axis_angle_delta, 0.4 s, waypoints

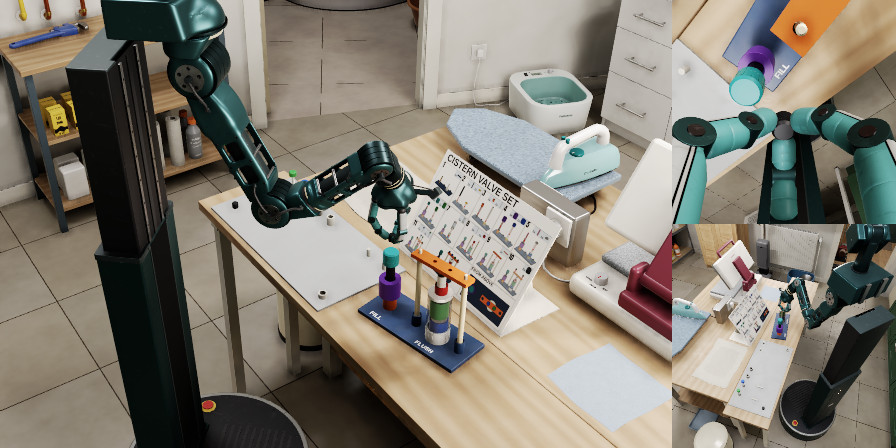R 478 36 267, -1 1 -100, -48 -88 0, 12, tips 0 -15 152, 13 7 152, -12 7 152. Base. Camera 620 -1556 1431, -14 80 -58, 99 16 -1

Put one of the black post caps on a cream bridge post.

position: 12.5 -6.7 0.9; rotation: -0.03 -0.02 -1.00 19.2; gripper: 0.0; thumb: 0.0 1.1 -0.6; index: -1.5 -0.8 -0.9; middle: 1.5 -0.8 -0.9
base: 0.0 0.0 0.0
